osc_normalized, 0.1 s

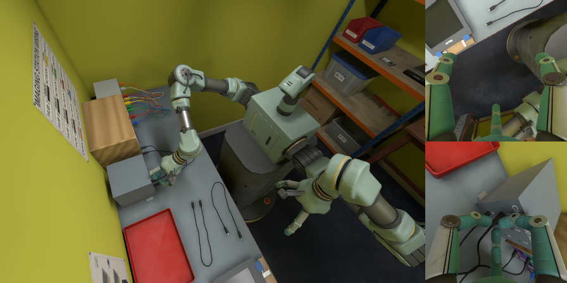R 610 -57 898, 69 -6 -72, 29 -89 34, 14, tips 0 -17 132, 11 6 131, -14 8 132. L 272 336 1125, 0 0 -100, 0 -100 0, 142, tips 0 82 147, 71 -41 147, -71 -41 147. Base. Camera 629 328 1714, -34 -45 -82, -86 49 9

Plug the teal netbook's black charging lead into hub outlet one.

[-0.101, 0.077, 0.045, 0.047, 0.065, -0.017, 0.72, 0.000, 0.000, 0.000, 0.000, 0.000, 0.000, 0.000, 0.000, 0.000, -0.005, -0.002, 0.001, 0.000, 0.000, 0.000, -1.00, 0.000, 0.000, 0.000, 0.000, 0.000, 0.000, 0.000, 0.000, 0.000, 0.000, 0.000, 0.000]
